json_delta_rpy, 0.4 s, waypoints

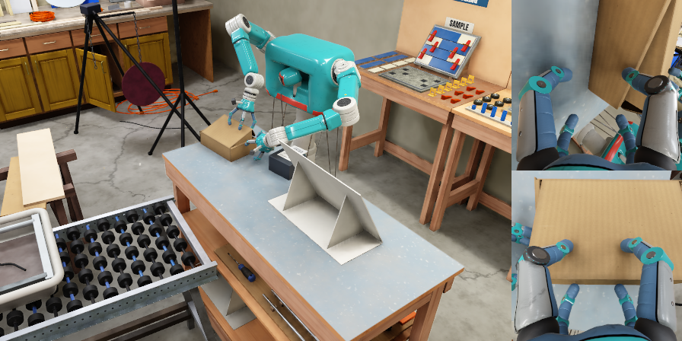R 474 30 100, 41 1 -91, -63 -72 -29, 81, tips 0 -47 123, 48 0 124, 0 47 123, -46 0 123. L 486 161 48, -14 -78 -61, 81 -45 38, 85, tips 0 50 123, 49 0 123, 0 -48 123, -49 0 123. Base. Camera 1669 1507 1067, -55 -63 -54, -75 66 0

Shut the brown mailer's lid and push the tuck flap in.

{"right": {"position": {"x": -1.8, "y": -0.1, "z": -3.3}, "rotation": {"roll": 0.1, "pitch": -1.4, "yaw": 0.0}, "grip": 0.62, "thumb": {"thumb_x": 0.0, "thumb_y": -0.8, "thumb_z": -0.3}, "index": {"index_x": -2.3, "index_y": 0.0, "index_z": -1.0}, "middle": {"middle_x": 0.0, "middle_y": -2.4, "middle_z": 0.0}, "ring": {"ring_x": -1.0, "ring_y": 0.0, "ring_z": 0.0}}, "left": {"position": {"x": 0.4, "y": 0.0, "z": -0.3}, "grip": 0.68, "thumb": {"thumb_x": 0.0, "thumb_y": -0.2, "thumb_z": 0.0}, "index": {"index_x": -0.2, "index_y": 0.0, "index_z": 0.0}, "middle": {"middle_x": 0.0, "middle_y": -0.3, "middle_z": 0.0}, "ring": {"ring_x": 0.4, "ring_y": 0.0, "ring_z": 0.0}}}
